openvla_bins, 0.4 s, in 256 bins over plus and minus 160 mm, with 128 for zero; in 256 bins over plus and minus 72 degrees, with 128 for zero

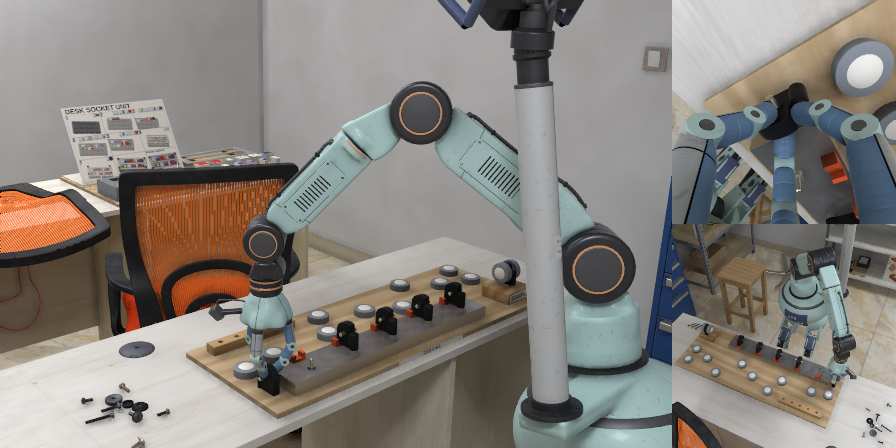R -128 263 1439, -2 95 30, 31 -28 91, 15, tips 0 -15 147, 13 8 146, -14 8 147. Base. Camera 748, 2 -95 -30

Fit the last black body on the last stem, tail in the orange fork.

128 113 123 128 128 128 0 128 128 128 128 128 128 128 128 128 128 128 128
